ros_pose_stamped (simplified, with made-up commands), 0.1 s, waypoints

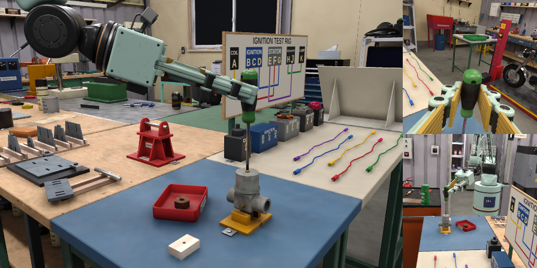R 801 -481 279, 71 -63 -33, -67 -75 0, 32. Camera 272 -836 359, 73 63 -25, 65 -76 -1
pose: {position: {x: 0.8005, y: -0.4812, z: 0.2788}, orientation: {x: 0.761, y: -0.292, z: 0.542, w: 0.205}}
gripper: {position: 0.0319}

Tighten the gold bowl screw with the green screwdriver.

pose: {position: {x: 0.8002, y: -0.4823, z: 0.2777}, orientation: {x: 0.760, y: -0.294, z: 0.542, w: 0.207}}
gripper: {position: 0.0002}
